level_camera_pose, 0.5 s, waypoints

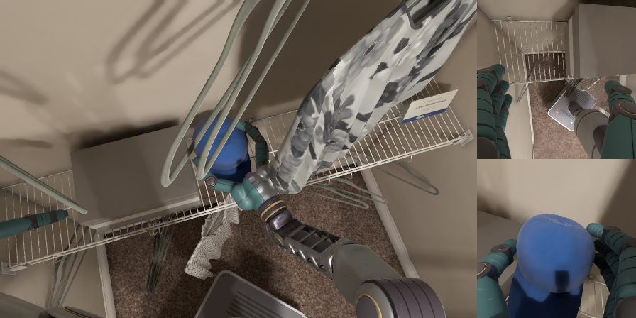R -49 1051 448, -56 8 83, 81 -16 56, 161, tips 0 -97 232, 37 73 234, 0 93 235, -37 96 235. L -598 968 178, 12 93 35, 96 -20 21, 202, tips 0 120 232, 37 -116 234, 0 -117 235, -37 -116 235. Camera 2308, 0 93 36, 100 1 0
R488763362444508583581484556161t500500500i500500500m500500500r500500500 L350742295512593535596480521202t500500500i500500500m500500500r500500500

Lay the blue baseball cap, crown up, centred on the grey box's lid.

R462754357436515575574483566145t500506501i500493500m500498500r500499500
